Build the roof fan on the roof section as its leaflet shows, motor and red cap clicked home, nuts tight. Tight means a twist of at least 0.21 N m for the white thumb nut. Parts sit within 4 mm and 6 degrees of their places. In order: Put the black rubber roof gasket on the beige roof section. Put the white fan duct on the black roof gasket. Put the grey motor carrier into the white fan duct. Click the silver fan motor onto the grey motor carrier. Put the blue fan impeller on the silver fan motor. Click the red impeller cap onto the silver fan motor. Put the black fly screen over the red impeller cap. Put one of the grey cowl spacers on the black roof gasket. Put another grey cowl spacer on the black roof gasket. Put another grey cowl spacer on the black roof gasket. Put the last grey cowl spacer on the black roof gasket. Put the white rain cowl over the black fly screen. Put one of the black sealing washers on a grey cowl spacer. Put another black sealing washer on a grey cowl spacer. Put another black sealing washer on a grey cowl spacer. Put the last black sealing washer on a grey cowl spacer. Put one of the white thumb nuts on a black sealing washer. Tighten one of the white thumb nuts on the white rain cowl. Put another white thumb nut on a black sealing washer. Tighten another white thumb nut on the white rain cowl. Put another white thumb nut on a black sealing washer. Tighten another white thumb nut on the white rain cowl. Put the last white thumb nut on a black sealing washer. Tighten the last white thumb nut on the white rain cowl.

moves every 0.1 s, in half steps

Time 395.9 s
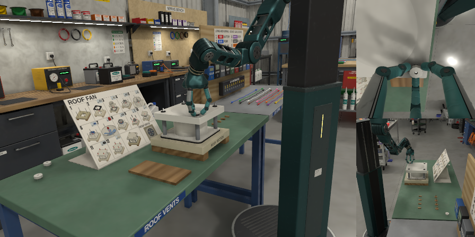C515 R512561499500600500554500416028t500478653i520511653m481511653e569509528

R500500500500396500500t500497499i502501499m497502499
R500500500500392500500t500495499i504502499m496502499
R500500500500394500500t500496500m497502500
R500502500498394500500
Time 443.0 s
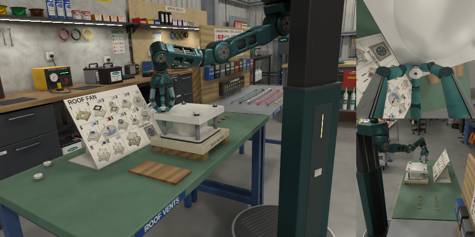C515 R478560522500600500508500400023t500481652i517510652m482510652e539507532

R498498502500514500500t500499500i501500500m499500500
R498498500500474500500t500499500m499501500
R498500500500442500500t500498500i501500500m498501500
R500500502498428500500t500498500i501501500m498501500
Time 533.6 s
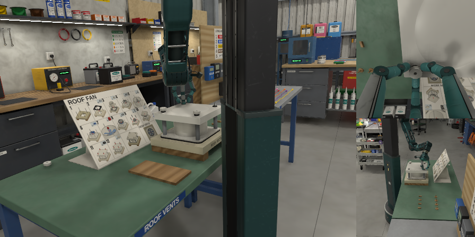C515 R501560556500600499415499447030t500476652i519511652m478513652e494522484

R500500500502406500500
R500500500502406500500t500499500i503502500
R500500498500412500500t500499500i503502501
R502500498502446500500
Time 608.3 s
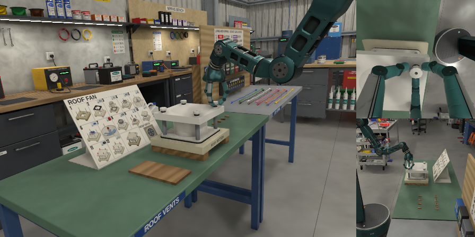C515 R535560534500600500552500415032t500474652i520512652m480512652e589523474

R500500498500538500500i497498501m503498501
R500500498498584500500i497498500m499500500
R500502500500604500500i496498500
R498500502500608500500t500507498i492496496m508495496
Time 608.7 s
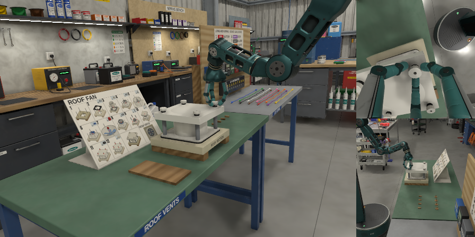C515 R535560533500600500505500400031t500473652i518510653m480512652e584520474

R498500502500610498500t500516494i481489489m521488489
R498498502500610498500t500525488i471483478m531482479
R498498502500608498500t500523487i468482475m533481475
R499498504500602498500t500517491i475486483m525485483
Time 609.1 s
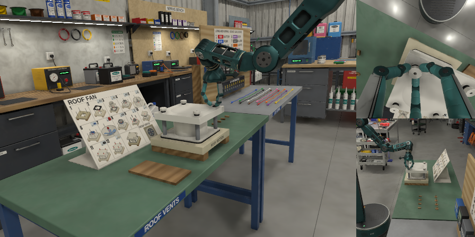C515 R535560533499600500438500422023t500479650i516509651m483510651e574512480

R501496504500568498500t500505498i491495496m509495496
R502496502500522498500t500499501i501500501m499501501
R500496502500464500500t500498500i501501500m498501500
R500498502500416500500t500498500i501501500m498501500
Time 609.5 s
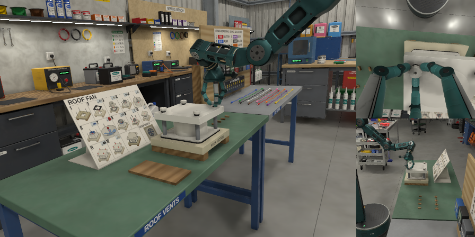C515 R535560534500600500419500442027t500477651i519511653m482511652e572509482

R502500500500394500500t500497500i501501499m498501500
R502500500500392500500t500498500m498501500
R502500500500394500500t500499500
R502500500500392500500t500502500
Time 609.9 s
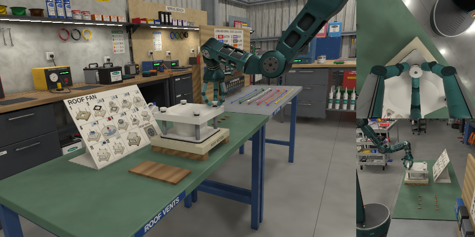C515 R535560534500600500476500403031t500475651i520512652m480512652e581518475

R502500500500392500500
R502500500500400500500t500499502i499499501m501500501
R502500500502434502500t500501502i497498501m502499501
R500500500502478502500t500502501m503498501
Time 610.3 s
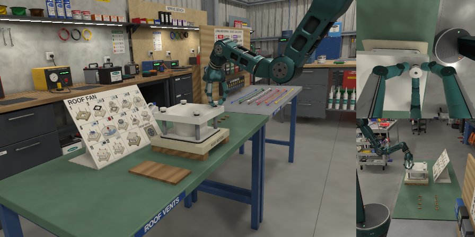C515 R535560534500600501552501415030t500475652i519511653m480512652e589523474

R500502500500538500500t500505500i496497500m504498500
R500502500498586500500t500506500i499500500m500500499
R498502500498604500500t500505498i492495496m508496496
R498502500500608500500t500515492i479488487m521488488
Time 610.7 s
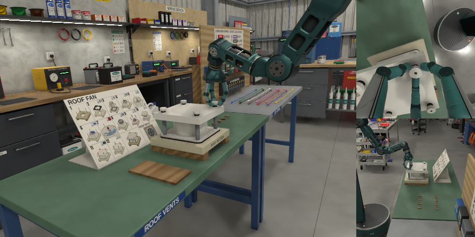C515 R535560534499600500505500400026t500479653i518510653m481511652e584520475

R498500500500610498500t500523486i469482477m531482479
R498500500500610498500t500524486i469482477
R498498500500610498500t500525486i467481476m532482477
R498498500500602498500t500519490i474485483m525485484
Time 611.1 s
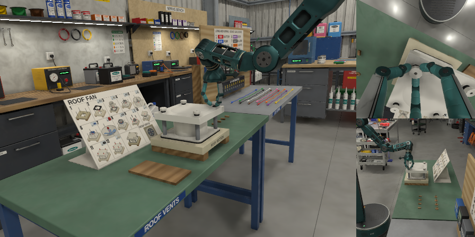C515 R535560534499600500438500422023t500481651i517510652m483510651e574512480

R500498502500566498500t500507497i490495496m509495496
R500498502500522498500t500499500i501500500m499500500
R498498502500466500500t500499500i501501500
R498500500500418500500t500498500i501501500m499501500
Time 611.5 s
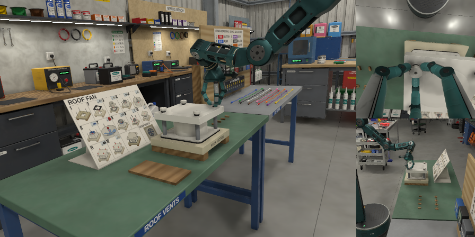C515 R535560534500600500415500448026t500479652i518511653m481511652e572509482

R500500500500396500500t500498500i501501500m498501500
R502500500500392500500t500497499i502501499m496502500
R502500500500392500500t500497499i502501499
R502500500500392500500t500499500m498501500
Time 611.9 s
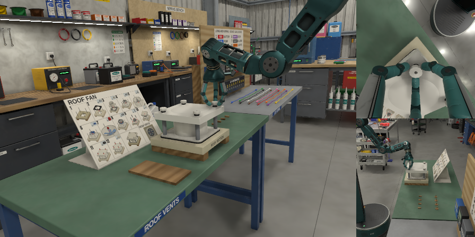C515 R535560534500600500486500401032t500475651i521512652m479512652e581518475

R502500500500392500500t500499500i502501500m499501500
R502500500502400500500t500500501i499499501m501499501
R502500500502434502500t500505501i497498501m503498501
R502500500500478502500t500508501
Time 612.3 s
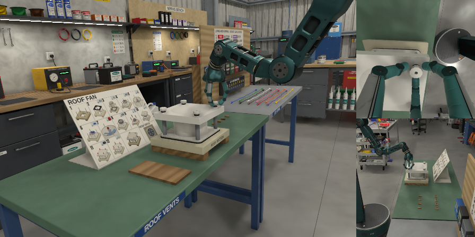C515 R535560534500600501549501413034t500474652i522512652m478513652e589523474

R500502500498538500500t500504500i495497500m505497500
R500502498498586500500i495497500m502499500
R500502498500604500500t500510495i486492493m514492493
R498502498500608498500t500521490i475486484m525486484
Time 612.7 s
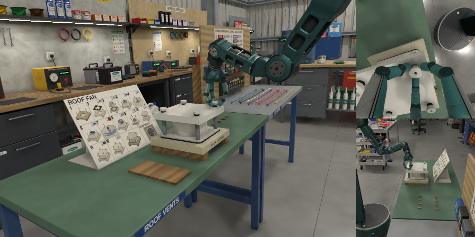C515 R535560534499600500505500400026t500479652i518510653m481511653e584520474

R498500500500610498500t500526486i469482477m531482478
R498500500500610498500i470483478
R498498500500610498500
R498498500500602498500t500518490i477487485m524486485
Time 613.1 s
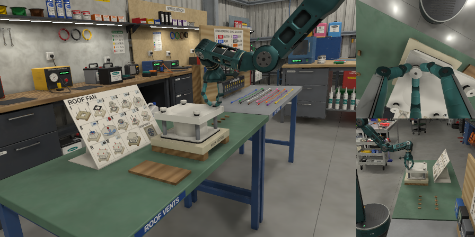C515 R535560534500600500438500422023t500481652i517510652m482510652e574512480

R498498502500566498500t500506497i492495496m509495496
R498498502500522500500t500499500i501500500m499500500
R498498502500464500500t500499500m499501500
R500500500500416500500t500499500i501500500m498501500
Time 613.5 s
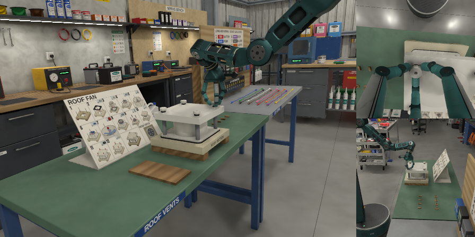C515 R535560534500600500419500442028t500478652i519511653m481511652e572509482

R500500500500396500500t500499500i501500500m498501500
R500500500500392500500t500496499i504502499m496502500
R502500500500392500500t500495500i505503499
R502500498500392500500
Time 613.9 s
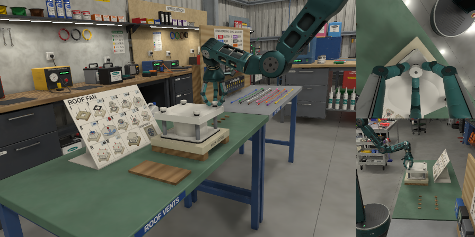C515 R535560534500600500486500401034t500475652i522513652m478513652e581519475

R502500500500394500500i502501500
R502500500502402502500
R502500500502438502500
R502500500500478500500
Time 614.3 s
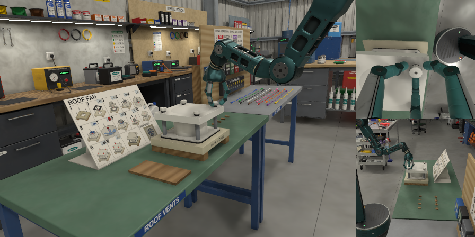C515 R535560534500600501551501414038t500473652i524514652m477513652e589523474

hold
hold
hold
R500500500
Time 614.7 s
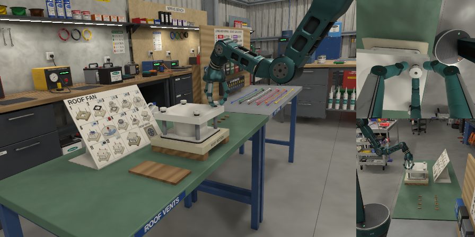C515 R535560534500600500552500414038t500473652i524514652m477513652e589523474

R500500500500498500500t500505500i496498500m504498500
R500500500500494500500t500510500i491495500m508495500
R500500500500518500500t500506498i492495497m508495497
R500500500500564500500t500501500i499500500m501500500
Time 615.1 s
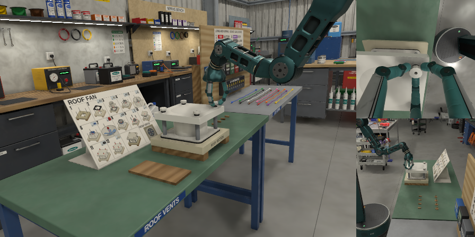C515 R535560534500600500548500412027t500479652i519511652m481511653e588522474

R500502498500596500500t500506498i494496497m507496497
R500500500500608500500t500517493i481489491m520488490
R500500500500610498500t500527486i470482480m531482479
R498500500500608498500t500528484i468482477m533481476
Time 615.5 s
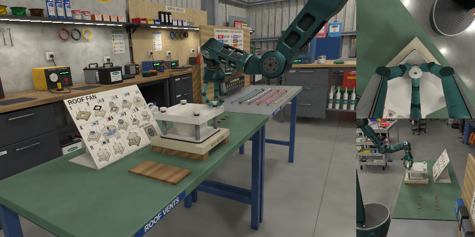C515 R535560534500600500473500404023t500480652i517510651m483510652e580518476

R498498500500606500500
R500498500500608500500
R500498502500586498500t500514493i483490490m517490490
R500498502500546498500t500499500i500500501m501500500
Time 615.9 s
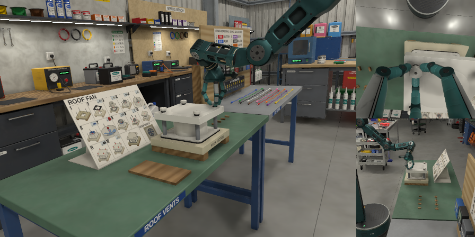C515 R535560534501600500413501451023t500480652i517510651m483510652e571508483

R500498502500492500500i501500500m499500500
R500500500500434502500t500499500i501501500m499501500
R500500500500402502500t500499500i501500499m498501500
R500500500500392500500t500498500i501501500m498501500
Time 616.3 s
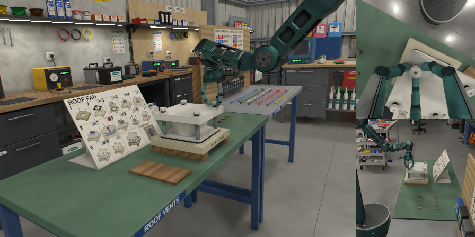C515 R535560534500600500447500415029t500477652i520511652m480511652e575513479

R500500500500392500500t500496499i503502499m497502499
R502500500500392500500m498501500
R502502500500392500500t500498500i502501500m498501500
R502502500500394502500t500499501m498501501
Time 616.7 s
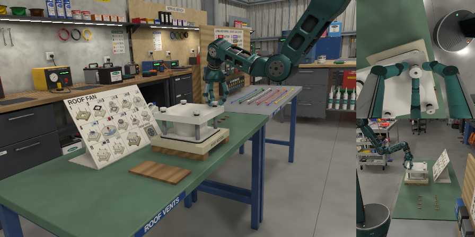C515 R535560534501600500526499404035t500474652i522513651m478513652e585521474

R500500500502414502500t500504501i497498501m503498501
R500498500502454502500t500506501i493496501
R502500500500508500500t500505500i497498501
R500502500498564500500t500505500i496498500m505497500
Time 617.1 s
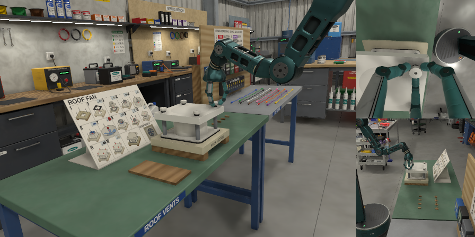C515 R535560534500600500543500410028t500478653i519511653m480512653e588522474

R498502498498598500500t500506497i494496496m508495496
R498500500500608500500t500516492i480489488m521488488
R500500500502608498500t500525485i470483478m530483478
R500498500500608498500t500525486i470483479m530483479
